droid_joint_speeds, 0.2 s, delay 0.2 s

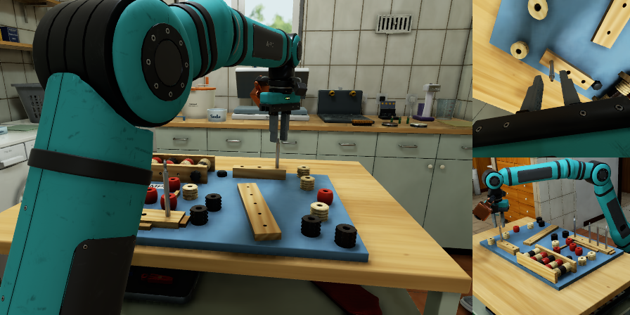R joints 22 17 72 0 91 -64, 777 -289 1017, 0 0 -100, -67 74 0, 28. Camera -37 -218 1180, 96 6 -26, 6 -100 0

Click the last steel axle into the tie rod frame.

[0.00, 0.00, 0.17, 0.00, -0.17, 0.00, 0.74]
